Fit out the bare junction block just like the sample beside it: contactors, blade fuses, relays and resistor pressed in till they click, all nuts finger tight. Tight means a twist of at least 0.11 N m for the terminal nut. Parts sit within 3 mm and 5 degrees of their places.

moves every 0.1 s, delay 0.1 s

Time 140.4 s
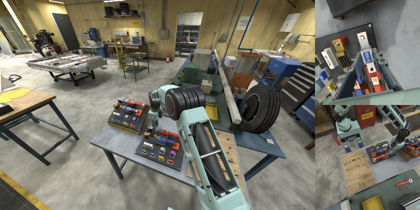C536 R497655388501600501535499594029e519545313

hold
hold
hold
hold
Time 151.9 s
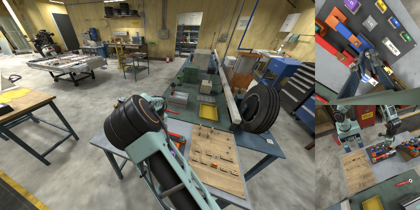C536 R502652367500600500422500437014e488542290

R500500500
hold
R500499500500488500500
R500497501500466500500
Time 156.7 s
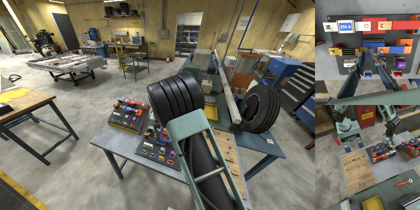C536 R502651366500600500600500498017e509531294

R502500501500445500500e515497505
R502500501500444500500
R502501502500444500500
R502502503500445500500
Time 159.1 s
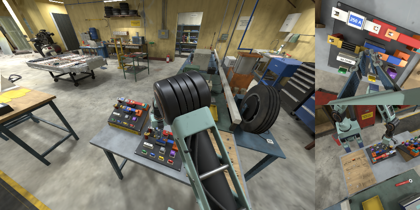C536 R503653366500600501599500513012e512530296

R498500500500542500500
R498500500500521500500
hold
hold
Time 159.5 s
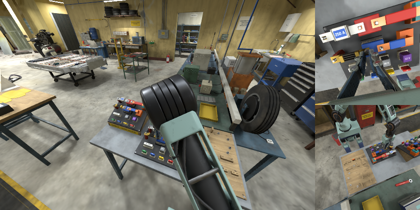C536 R502653366500600500594500465012e505532294

R499500499500500500510
R499500499500500501505
R500500500
R500500501500500500500
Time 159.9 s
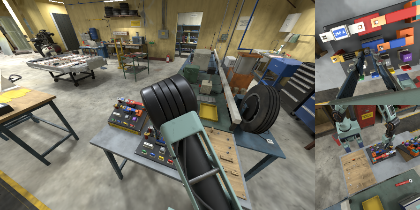C536 R502653366500600500594500465019e506532294

R501499501500496500500
R502497500500477500500
R503494499500456500506
R503495500500446500500
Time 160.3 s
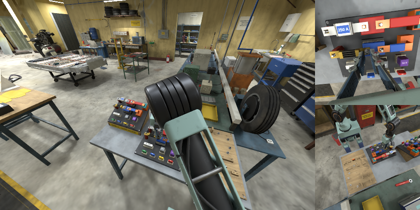C536 R502652366500600500599500488017e507531294

R503498501500445500500
R502500502500446500500e514498505
R502500501500445500500
R501502502500444500500
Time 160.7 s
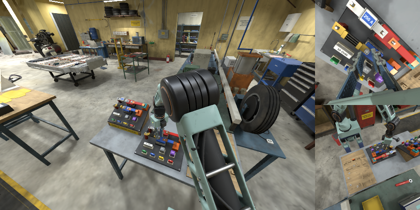C536 R503651367500600500575500566023e515529296

R502504502500445500500
R501504503500445500500
R500504503500449500500
R500502502500468500500
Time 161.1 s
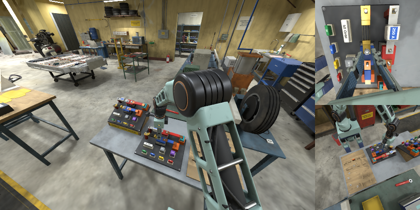C536 R504652368500600501503499600023e522529299

R500501501500489500477
hold
Re497500498
hold
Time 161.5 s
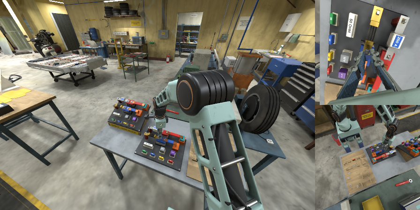C536 R504653368500600500484500599013e525530301

hold
hold
R500500500500504500500
R500500499500523500500
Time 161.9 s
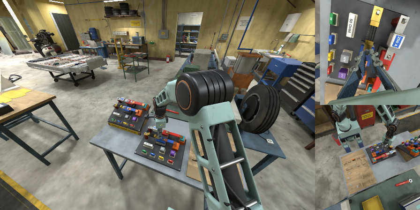C536 R504652368500600500486500599012e524530300

R500500498500544500500
R499500497500554500500
R499500497500555500500
R498500498500555500500e480501493
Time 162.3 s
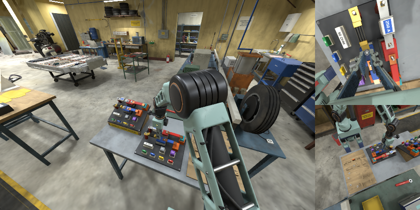C536 R504652367500600500547500588012e520529299

R498500498500555500500
R497500498500555500500
R497500499500556500500
R497500500500555500500
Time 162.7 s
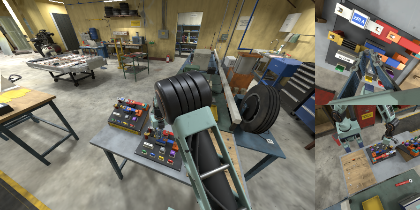C536 R503653366500600500597500524012e512530296

R497500500500551500510
R498500500500532500505
R499500500500511500500
hold
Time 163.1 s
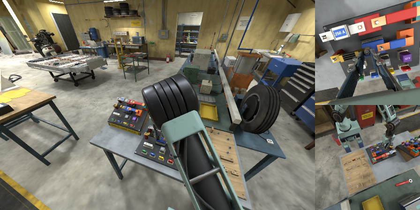C536 R502653366500600500594500465020e506532294

R501500500500496500500
R502496500500476500500e505497500
R502493500500456500506
R502495500500446500500
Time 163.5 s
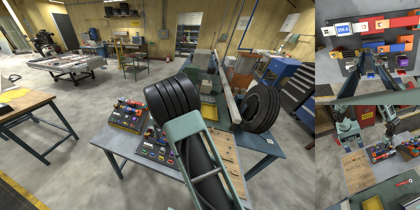C536 R502652366500600500599500488017e507531294

R504498501500444500500
R503500501500445500500
R502500501500445500500
R502502501500445500500e514500506
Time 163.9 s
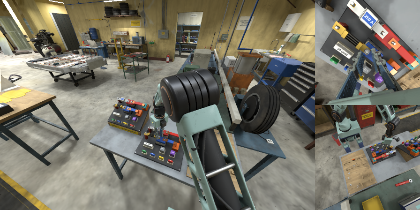C536 R503651366500600501576500565023e515529296

R502504503500444500500
R501505503500445500500
R500504503500449500500
R500502502500468500500
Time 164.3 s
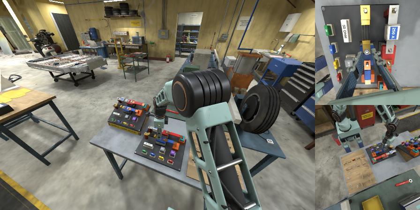C536 R504652368500600501493499600023e523530300

R500500501500489500477
hold
R500500500
hold
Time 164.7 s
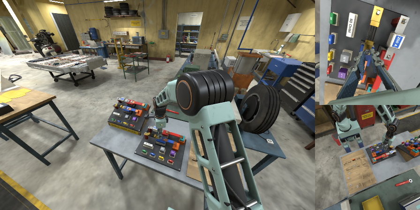C536 R504652368500600500483500599014e524530301

hold
hold
R500500500500504500500
R500500499500523500500
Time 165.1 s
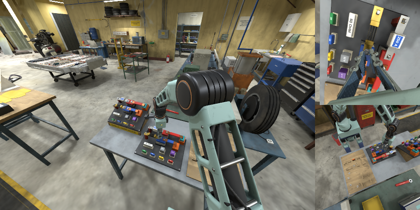C536 R504652368500600500484500599012e524530301

R500500498500544500500
R499500497500554500500e481500493
R498500497500556500500
R498500498500555500500
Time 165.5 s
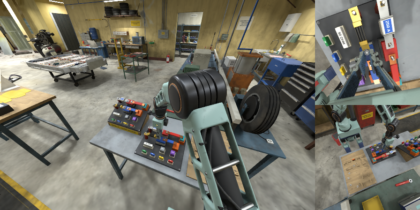C536 R504652367500600500548500588012e519529299

R498500498500555500500
R497500499500555500500
R497500499500555500500
R497500500500555500500e479505495
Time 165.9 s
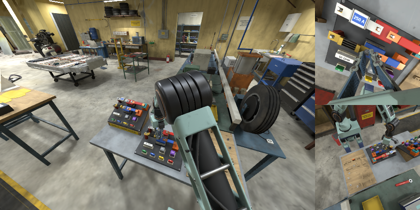C536 R503653366500600500599500513012e510531295

R497500500500551500500
R498500500500533500500
R499500500
hold
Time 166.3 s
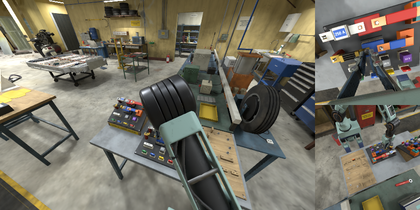C536 R502653366500600500593500465012e505532294

hold
R500500500500500500510
R500500500500500500505
hold
R500500500
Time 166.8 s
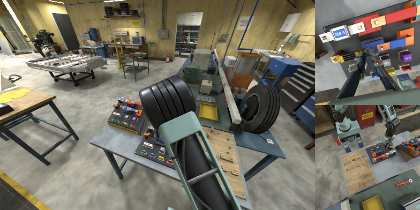C536 R502653366500600500594500465017e505532294

R501498500500487500500
R502494500500465500500
R503493500500450500506
R503496500500446500500
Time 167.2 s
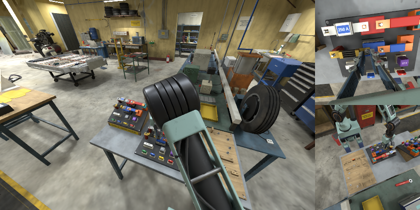C536 R502652366500600500599500489017e508531294

R502500501500445500500
R502500501500445500500e515499505
R502501502500444500500
R502503502500444500500
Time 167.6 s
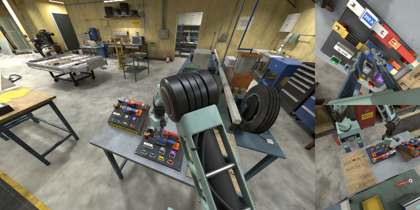C536 R503651367500600501568499573023e517529297

R502504503500445500500
R501505503500445500500
R500504502500458500500
R499502501500480500500
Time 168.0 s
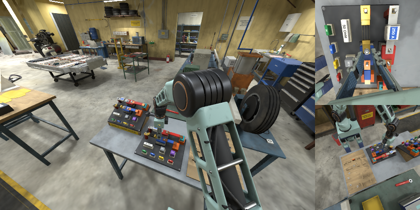C536 R504652368500600501501499600023e523529300

R499500500500495500477
R500500500500500500500
hold
hold
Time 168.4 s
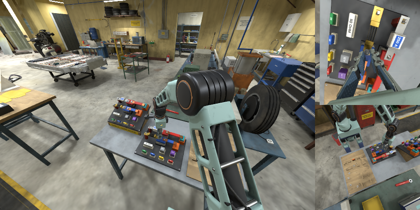C536 R504653368500600501483499599013e524530301

hold
hold
R500500500500513500500e493499497
R500500498500535500500
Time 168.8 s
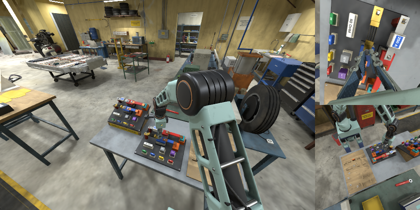C536 R504653368500600501484499599012e524530301

R500500498500550500500
R499500497500554500500
R499500498500555500500
R498500498500555500500e480502493
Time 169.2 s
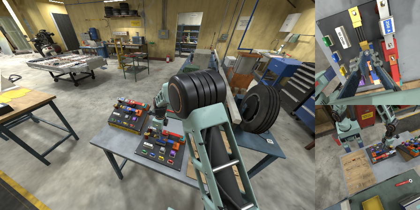C536 R504653367500600501547500588012e519530298

R498500498500555500500
R497500498500555500500
R497500499499555500500
R497500500499555500500
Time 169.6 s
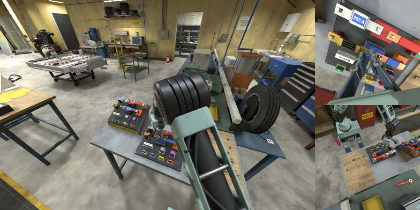C536 R503653366500600501599500514012e509531295

R497500500500543500510
R498500500500520500505
hold
R500500500
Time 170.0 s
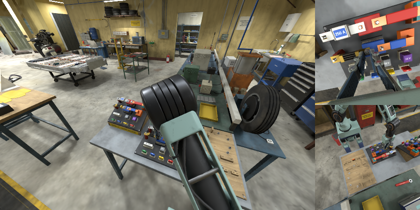C536 R502653366500600500594500465021e505532294

R501498499500487500500
R502494499500465500500e510494499
R503493500500449500506e514493501
R503496501500444500500e517494503
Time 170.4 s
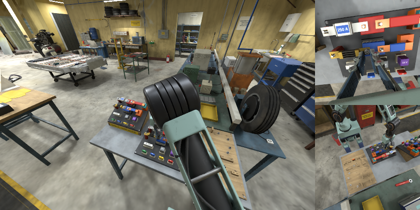C536 R502652366500600500599500487017e507531294

R503499501500445500500e518496505
R503500502500445500500
R502501502500444500500
R501503502500444500500
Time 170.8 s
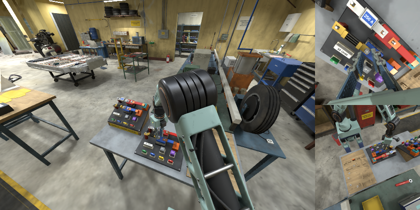C536 R503651366500600500576499565023e515529296

R501504502500445500500
R501505503500445501500e514502508
R501504503500458501500
R500502501500479500500
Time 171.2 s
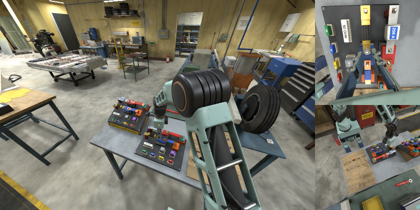C536 R504652368500600501502499600023e522529300

R499500500500495500477
R499500500500500500500
hold
hold
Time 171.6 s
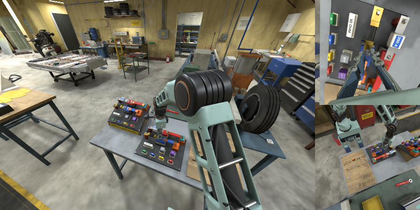C536 R504653368500600500483500599013e523530300

hold
hold
R500500499500513500500
R500500498500535500500
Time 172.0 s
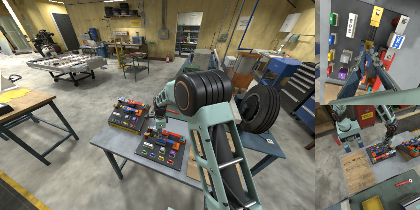C536 R504653368500600500486500599012e523530300

R500500498500550500500
R499500497500554500500
R499500498500555500500
R498500498500555500500
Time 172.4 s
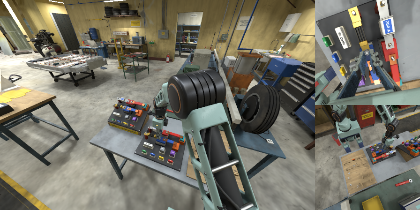C536 R504653367500600501548500588012e518530298

R498500498499555500500e479504494
R497500499499555500500
R497500499500555499500
R497500500500555500500
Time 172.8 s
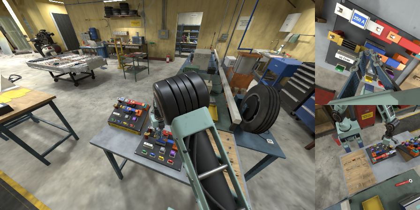C536 R503653366500600500599500513012e508531295

R498500500500542500500
R498500500500521500500
hold
hold
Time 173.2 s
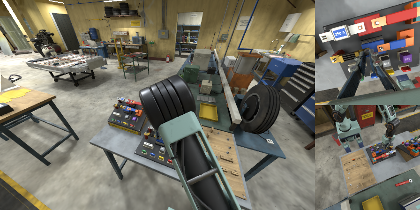C536 R502653366500600500594500465012e505532294

R499500500500500500510
R499500500500500500505
hold
hold
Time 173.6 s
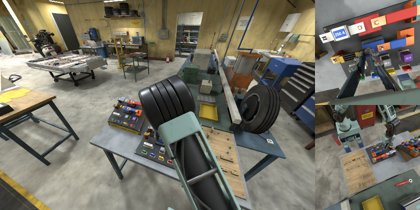C536 R502653366500600500593500464017e505533294

R501499499500496500500
R501496499500476500500
R502493500500456500506
R503494501500447500500e516493503
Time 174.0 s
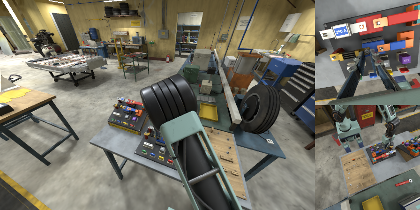C536 R502652366500600500598500479017e507531294

R504497501500445500500e516495504
R503500501500444500500e517497505
R503501502500444500500
R502502502500445500500
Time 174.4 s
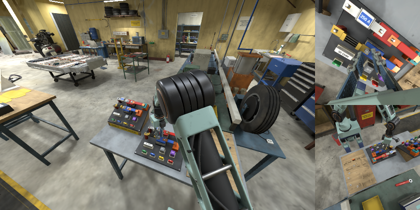C536 R503651366500600501582500558023e514529296

R501504502500446500500
R500505503500445500500
R500505503500449500500
R500503502500468500500
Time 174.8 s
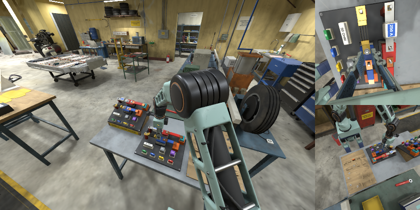C536 R504652368500600501512499599023e521529299

R500501500500489500477
hold
hold
hold
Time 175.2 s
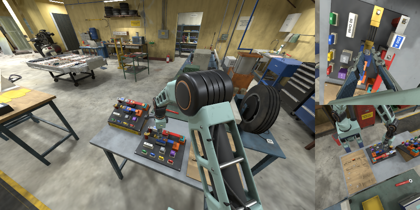C536 R504653368500600501483499599015e524530301

hold
hold
R500500500500504500500e496500499
R500500499500523500500e490500497
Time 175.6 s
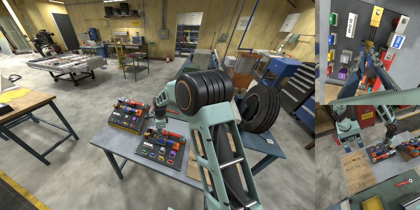C536 R504653368500600501484499599012e524530300

R500500498500544500500
R500500497500553500500
R499500497500555500500
R498500498500556500500
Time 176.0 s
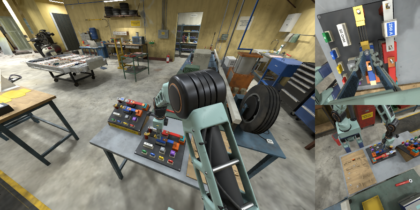C536 R504653367500600501538499593012e519530299

R498500498500555500500e480503494
R498500498500555500500
R497500499500555500500
R497500499500555500500
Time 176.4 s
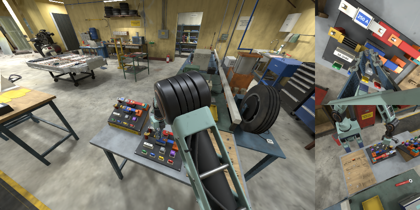C536 R503653366500600501597500524012e509531295

R497500500500551500510
R498499500500532500505
hold
hold
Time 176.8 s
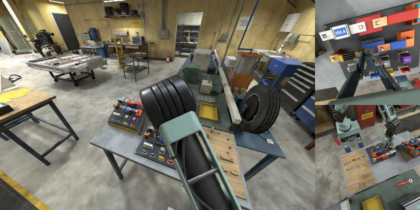C536 R502653366500600500594500465017e505532294

R500500500500496500500
R501496500500477500500e506497500
R502492500500456500506e513493500
R503494500500447500500e517493502
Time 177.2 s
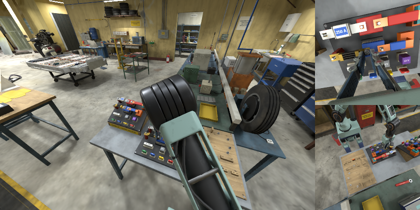C536 R502652366500600500598500479017e506532294

R503498500500445500500e518495504
R503500501500444500500
R502500502500445500500
R502502502499445500500
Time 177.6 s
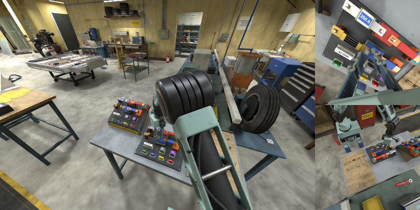C536 R503650366500600501575499566023e516529296

R502504502499445500500
R501506503500445500500e513502508
R500505503500448501500e512502507
R500503502500468500500
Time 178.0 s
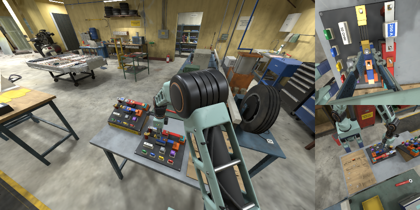C536 R504652367500600500512500599023e521529299

R500501501500488500477
hold
hold
hold
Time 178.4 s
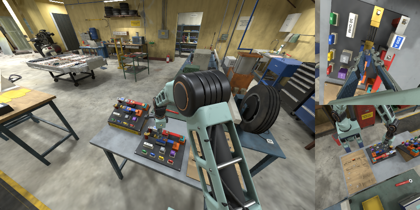C536 R504653368500600500483500599013e523530300

hold
hold
R501500500501504500500
R501500499501524500500
